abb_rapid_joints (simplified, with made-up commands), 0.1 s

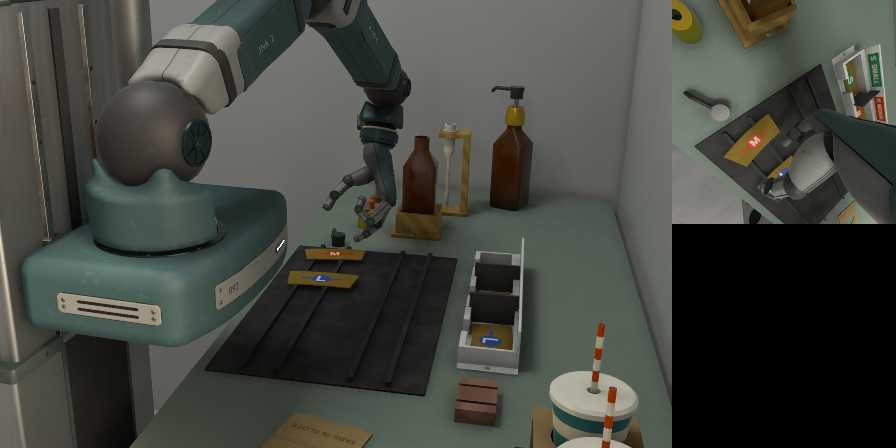R joints -80 60 67 75 65, 112 533 78, -63 -43 -65, 73 -3 -68, 38, tips 15 11 124, 16 84 125, 7 43 74. Torso joints 647. Base. Camera 474 -734 526, -27 91 -33, 96 29 0
MoveAbsJ [-80.5,59.5,66.8,75.1,65.4], v10, fine, tool0;
g_MoveTo 37.9;
Set_thumb [15.4,10.5,124.3];
Set_index [15.5,83.5,125.0];
Set_middle [6.6,43.3,74.4];
Set_torso [647.3];
Set_base [0.0,0.0,0.0];

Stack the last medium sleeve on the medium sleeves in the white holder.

MoveAbsJ [-82.4,61.4,63.5,80.3,92.0], v300, fine, tool0;
Set_thumb [15.4,10.2,124.3];
Set_index [15.5,83.6,124.9];
Set_middle [6.6,43.3,73.7];
Set_base [0.1,0.0,0.0];
